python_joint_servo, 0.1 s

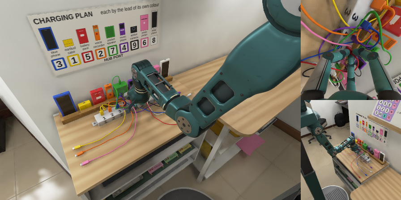R joints -3 13 90 0 -101 3, 556 22 63, 68 0 -73, 73 1 68, 7, tips 0 -12 152, 12 7 153, -8 5 151. Torso joints 763. Base. Camera 10 283 592, 61 -42 -67, -55 -83 1
arm.servo_j([-0.059, 0.227, 1.578, -0.004, -1.759, 0.050])
arm.gripper.move(0.007)
arm.move_thumb(0.000, -0.012, 0.152)
arm.move_index(0.012, 0.007, 0.153)
arm.move_middle(-0.008, 0.005, 0.151)
torso.move(0.763)
base.move(0.000, 0.000, 0.000)

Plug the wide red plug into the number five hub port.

arm.servo_j([-0.055, 0.234, 1.542, -0.003, -1.743, 0.047])
arm.gripper.move(0.000)
arm.move_thumb(0.000, -0.011, 0.152)
arm.move_index(0.002, 0.001, 0.148)
arm.move_middle(-0.007, 0.003, 0.151)
